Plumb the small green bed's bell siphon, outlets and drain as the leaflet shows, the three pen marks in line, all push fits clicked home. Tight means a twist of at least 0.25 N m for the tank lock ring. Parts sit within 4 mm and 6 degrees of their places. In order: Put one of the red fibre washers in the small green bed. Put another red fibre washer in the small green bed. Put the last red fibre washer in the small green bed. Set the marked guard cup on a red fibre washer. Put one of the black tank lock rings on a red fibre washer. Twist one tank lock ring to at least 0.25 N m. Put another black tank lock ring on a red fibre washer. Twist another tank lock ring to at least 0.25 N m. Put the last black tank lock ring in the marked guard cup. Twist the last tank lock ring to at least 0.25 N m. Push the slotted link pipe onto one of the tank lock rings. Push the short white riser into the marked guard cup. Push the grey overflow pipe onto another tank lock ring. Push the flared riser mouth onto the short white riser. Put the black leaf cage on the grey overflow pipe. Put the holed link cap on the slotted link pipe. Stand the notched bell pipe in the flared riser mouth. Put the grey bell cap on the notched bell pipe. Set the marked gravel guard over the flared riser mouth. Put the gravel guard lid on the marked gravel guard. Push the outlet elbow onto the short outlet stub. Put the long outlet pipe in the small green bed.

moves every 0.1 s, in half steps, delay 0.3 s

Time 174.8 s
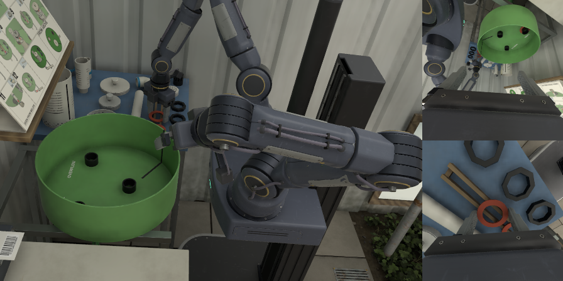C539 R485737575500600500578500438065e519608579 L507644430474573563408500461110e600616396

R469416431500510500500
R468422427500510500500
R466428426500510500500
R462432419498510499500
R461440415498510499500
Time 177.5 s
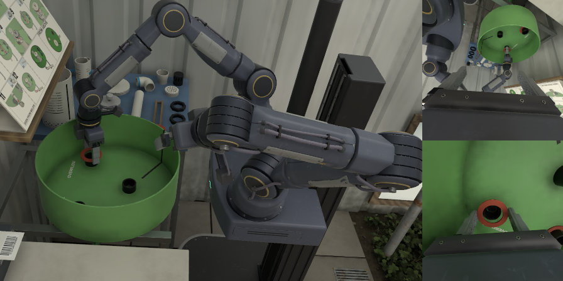C539 R439735510500600500553500415065e491626540 L508644429474573563408500461110e600616396

R501530502
R501518502
hold
R502500501500500500500
hold
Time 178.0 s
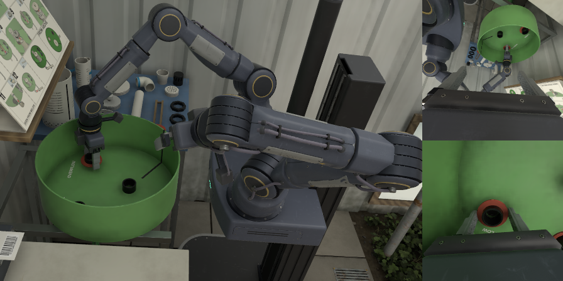C539 R439743510500600499553500415065e489630539 L507644429474573563408500461110e600616396

R502500501500500500516
hold
hold
hold
hold
hold
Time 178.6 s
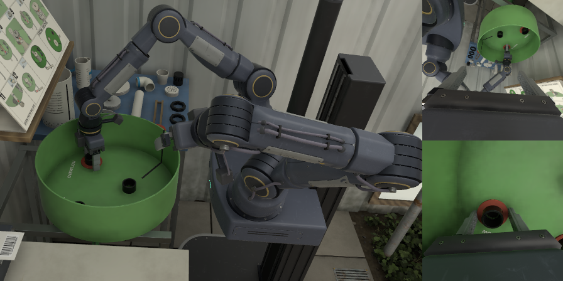C539 R439743510500600500553500415068e489630539 L507644429474573563408500461110e600616396

R501496502500502500495
R503476503500504500500
R507448504500508500500
R521424506500520500500
R533412507500530500500
